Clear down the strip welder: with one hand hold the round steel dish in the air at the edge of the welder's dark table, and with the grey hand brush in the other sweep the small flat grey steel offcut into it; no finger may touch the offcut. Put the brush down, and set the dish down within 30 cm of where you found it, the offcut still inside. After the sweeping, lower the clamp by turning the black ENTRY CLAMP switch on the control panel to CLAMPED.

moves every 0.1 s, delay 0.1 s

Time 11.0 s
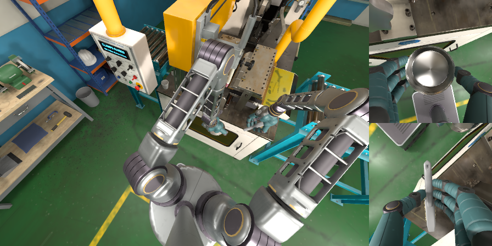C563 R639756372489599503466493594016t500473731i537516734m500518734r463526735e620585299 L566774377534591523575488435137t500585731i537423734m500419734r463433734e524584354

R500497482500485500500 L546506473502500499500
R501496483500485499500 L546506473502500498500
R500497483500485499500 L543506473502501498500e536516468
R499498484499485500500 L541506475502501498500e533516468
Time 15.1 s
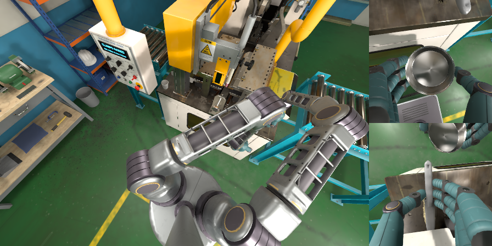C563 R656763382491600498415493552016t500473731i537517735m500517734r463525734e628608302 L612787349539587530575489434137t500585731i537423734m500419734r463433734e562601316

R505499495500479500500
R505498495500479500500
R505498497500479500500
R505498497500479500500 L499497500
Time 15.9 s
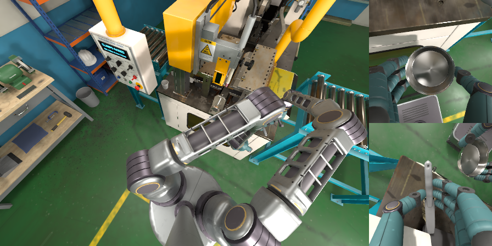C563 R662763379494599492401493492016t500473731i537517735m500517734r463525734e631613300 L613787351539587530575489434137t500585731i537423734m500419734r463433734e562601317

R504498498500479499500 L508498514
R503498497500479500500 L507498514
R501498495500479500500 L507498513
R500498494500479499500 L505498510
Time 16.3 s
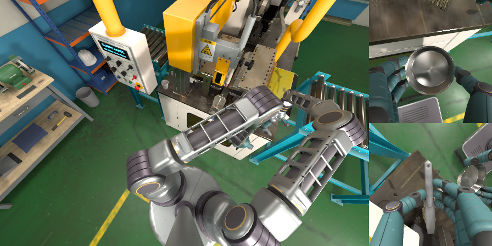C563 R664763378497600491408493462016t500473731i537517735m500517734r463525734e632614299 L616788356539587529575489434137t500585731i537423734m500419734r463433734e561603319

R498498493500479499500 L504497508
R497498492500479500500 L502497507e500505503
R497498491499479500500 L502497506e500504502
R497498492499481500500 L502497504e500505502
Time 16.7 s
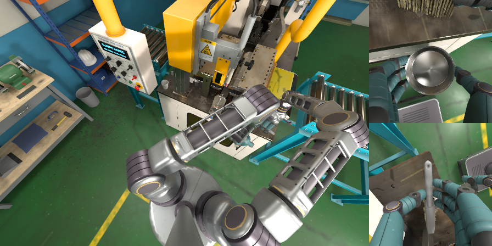C563 R665763376500600491424494435016t500473731i537517735m500517734r463525734e633611297 L619788360539587529575489434137t500585731i537423734m500419734r463433734e560604321

R497498494500485500500 Le500504502
R497498496500490500500t500519493i500489496
hold
hold
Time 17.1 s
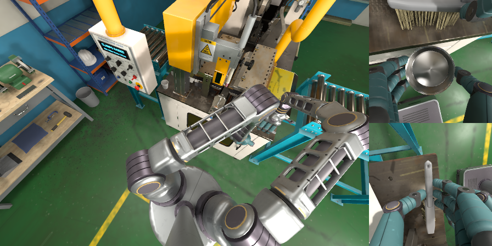C563 R664763373503600491441494420016t500473731i537517735m500517734r463525734e634609295 L620788362539587529575489434137t500585731i537423734m500419734r463433734e560604321

hold
L499497500
hold
R498496499
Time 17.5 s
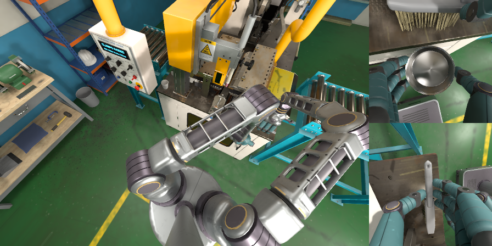C563 R664763373502600491441494419016t500473731i537517735m500517734r463525734e634609295 L619788362539587529575489434137t500585731i537423734m500419734r463433734e560604321

R498491499
R499484500500501499500
R499477501500503499500
R500477503500507500500
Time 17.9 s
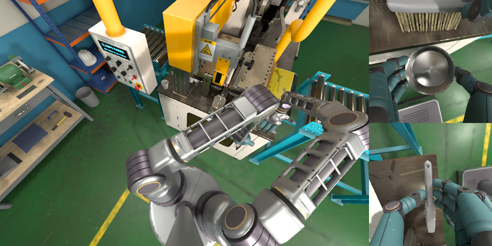C563 R664761373503600491441494420016t500473732i537516735m500517734r463526734e634607295 L619788362539587529575489434137t500585731i537423734m500419734r463433734e560604321

R500485506500513500500
R501494508501517499500
R500498509501518499500
R500498509501518499500
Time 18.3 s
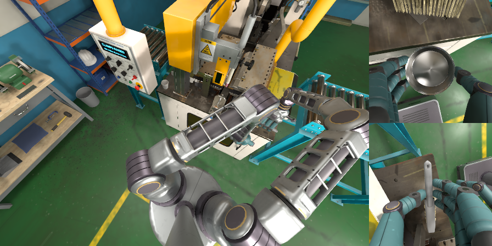C563 R665755376503600490428495431016t500473732i537516735m500517734r463526734e632605296 L620788362539587529575489434137t500585731i537423734m500419734r463433734e560604321

R500498509502517498500
R500497507502514498500
R500497504502510499500
R499497503501506500500
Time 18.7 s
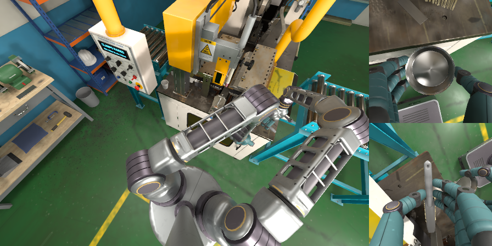C563 R665756379503600491413498451016t500473732i537516735m500517734r463526734e630607299 L619788362539587529575489434137t500585731i537423734m500419734r463433734e560604321

R499498501501503500500
hold
hold
hold
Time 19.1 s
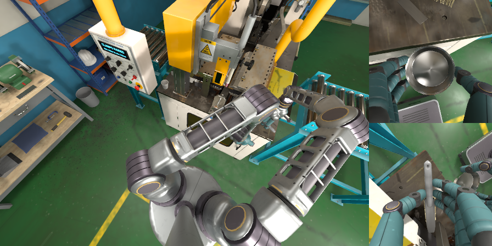C563 R665756380502600491410498456016t500473732i537516735m500517734r463526734e630607300 L619788362539587529575489434137t500585731i537423734m500419734r463433734e560604321

R498502499
R499507499500500500500
R499512499
R499513500
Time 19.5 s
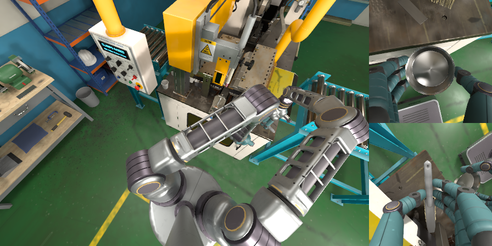C563 R665758380502600491410498456016t500473732i537516735m500517734r463526734e630609300 L620788362539587529575489434137t500585731i537423734m500419734r463433734e560604321

R497511498
R495507496
R491501493501499499500
R486500488500498500500i500489495r500490497
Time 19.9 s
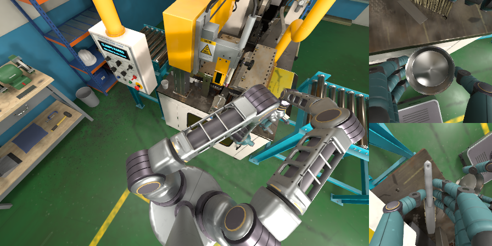C563 R665763380502600491410498456016t500473732i537516735m500517734r463525734e630612301 L619788361539587529575489434137t500585731i537423734m500419734r463433734e560604321

R485500487500496500500
R487499486499494500500
R490498487498490501500
R492498490498485502500
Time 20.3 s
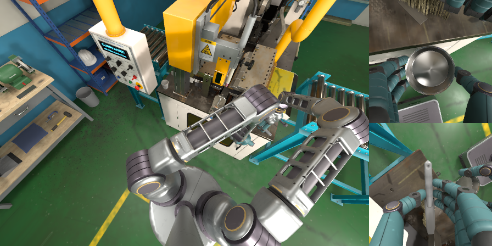C563 R660764376503600492413499451016t500473732i537517735m500517734r463525734e630606299 L620788362539587529575489434137t500585731i537423734m500419734r463433734e560604321

R497498492498482502500
R499499493498482501500
R500499494498486501500
R499499496498491501500
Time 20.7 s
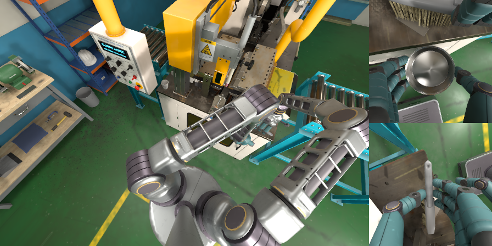C563 R659763372504600492427497432016t500473732i537516735m500517734r463525734e632605296 L620788362539587529575489434137t500585731i537423734m500419734r463433734e560604321

R500498498
R499498499499498499500
hold
hold
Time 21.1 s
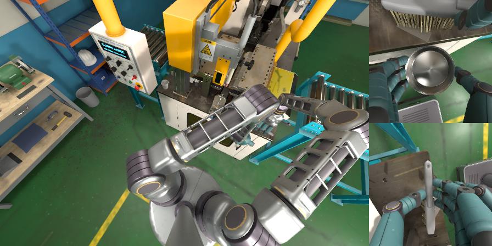C563 R659763371503600491433495426016t500473732i537517735m500517734r463525734e633605296 L620788362539587529575489434137t500585731i537423734m500419734r463433734e560604321

R497498496499498500500 L496497500
R495499492498496501500 L494498502
R493499488498494500500 L491498504
R491498486499493500500 L490497504
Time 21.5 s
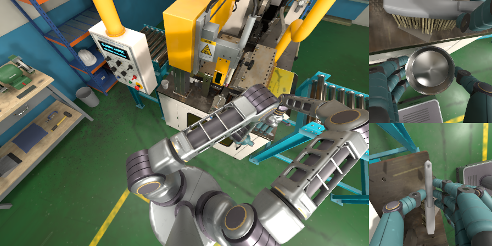C563 R658763370503599490435495424016t500473732i537517735m500517734r463525734e633605295 L619788362539587530575489434137t500585731i537423734m500419734r463433734e560604322

R490497484499493500500 L490497504
R491497483499494500500 L493497502
R491495485499494500500 L495498501
R492491486499494500500
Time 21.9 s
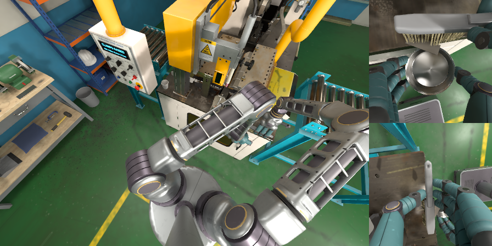C563 R655763364504599491442495418016t500473732i537517735m500517734r463525734e634600292 L616788364539587530575489434137t500585731i537423734m500419734r463433734e558603325

R493485489
R496481492499498500500
R496481496
R497485498
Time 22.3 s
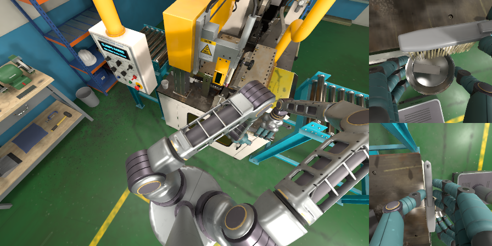C563 R653759359505599491447495415016t500473732i537516734m500517734r463526734e633593289 L615788364539587529575489434137t500585731i537423734m500419734r463433734e558603326

R498491499
hold
hold
hold
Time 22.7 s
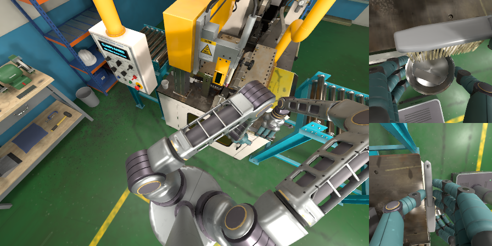C563 R653756359505599490448494415016t500473732i537516734m500517734r463526734e633591288 L615788364539587529575489434137t500585731i537423734m500419734r463433734e558603326

hold
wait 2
R498497499500500501500 L498497499
hold
hold
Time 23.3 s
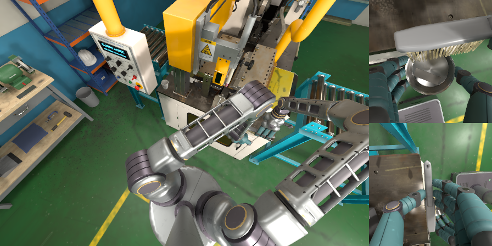C563 R652756359505599490447494415016t500473732i537516734m500517734r463526734e633591288 L615788364539587529575489434137t500585731i537423734m500419734r463433734e558603325

R498497500500500500500
hold
R498497499500502500500 L496496499
R498497498500505500500 L491494498
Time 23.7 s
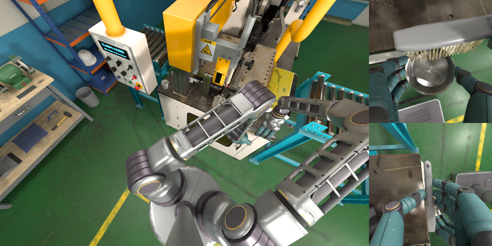C563 R652756359505599489447493415016t500473732i537516734m500517734r463526734e633592288 L615788364539587529575489434137t500585731i537423734m500419734r463433734e558603325

R497496498501511501500 L482490496499500500500e494492506
R495495498501518501500 L473485494498500500500
R494494497501523501500 L464482495498500501500
R492494497501527501500 L458482499498500502500
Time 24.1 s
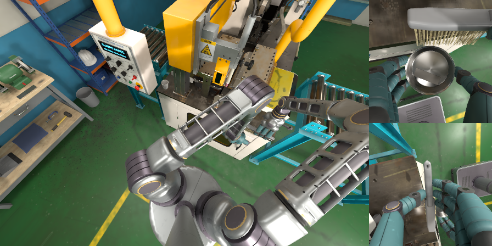C563 R651755358502599489432493427016t500473732i537516734m500517734r463526734e632591289 L606784362539588528575488435137t500585731i537423734m500419734r463433734e555599328

R493494497501529501500 L455484507498500502500
R494494497500529501500 L452486515e468486533
R494495497500529501500 L451487522497500501500e464487535
R492495498501529500500 L450488526497500502500e460489537
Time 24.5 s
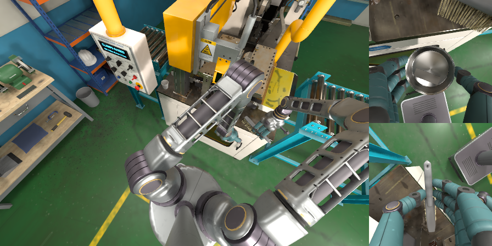C563 R649754357497599490408493462016t500473732i537516734m500517734r463526734e632589289 L588778366537589527575489435137t500585731i537423734m500419734r463433734e545591337

R492495497501529500500 L450488527498500502500e456489537
R490494499501528501500 L449488527498500502500e454490535
R490495499501528501500 L449488526e454491531
R489496501501529500500 L451488527498500501500e453491529
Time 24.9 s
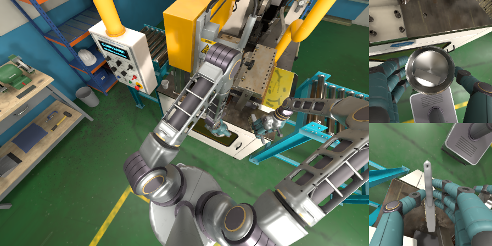C563 R646753357493599493400493504016t500473732i537516734m500517734r463526734e630586288 L568774377535591524575488435137t500585731i537423734m500419734r463433734e528585351

R488497502501529500500 L450489527498499502500e451492527
R486497503501528500500 L450488528e448491525
R486497503501528500500 L449488527498500501500e447492522
R485497506501529499500 L450488526498500501500e446493519
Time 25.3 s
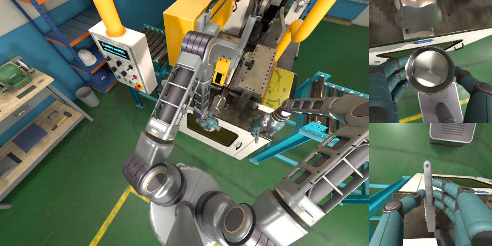C563 R641753358491600497411493545016t500473732i537516734m500517734r463526734e627582289 L548771388533592522575488435137t500585731i537423734m500419734r463433734e507581363

R485497508501529499500 L450487528498499502500e444493516
R486498511501529499500 L452488529
R489499514501529499500t500519493i500491497r500489496e480499519 L458487534499500502500t500474501
R491500517501528500500 L466488542499500502500
